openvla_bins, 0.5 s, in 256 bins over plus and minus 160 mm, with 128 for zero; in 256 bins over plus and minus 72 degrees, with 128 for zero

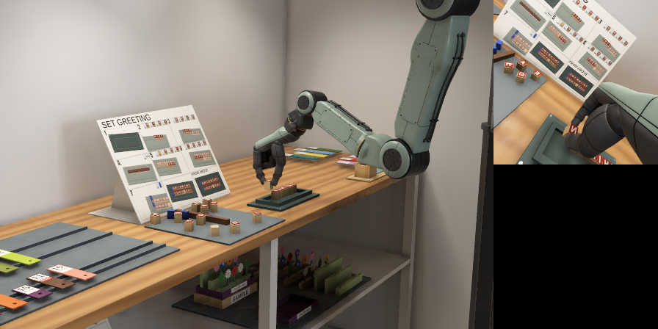R 65 43 2237, -1 98 20, -84 -12 53, 5, tips 20 39 148, 21 74 150, 8 53 78, -13 50 70. Base. Camera 1419, 1 -98 -20

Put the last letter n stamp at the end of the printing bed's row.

135 129 137 128 131 129 0 128 128 128 128 128 128 128 128 128 128 128 128 128 128 128
